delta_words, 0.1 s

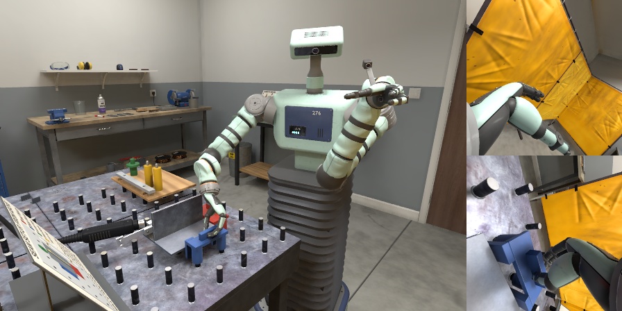R -78 466 769, -40 85 -34, 76 10 -64, 8, tips 13 27 104, 17 49 104, 7 47 105. L 279 47 591, -86 8 -50, -50 5 87, 81, tips 13 10 103, 18 -89 104, 3 -89 105. Base. Camera 1313, 0 28 96, 100 1 0

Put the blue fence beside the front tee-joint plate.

R right 1 down 14 tipaway 1 close 8t498522490i500491496m498488493 L right 0t500500500 B500500500
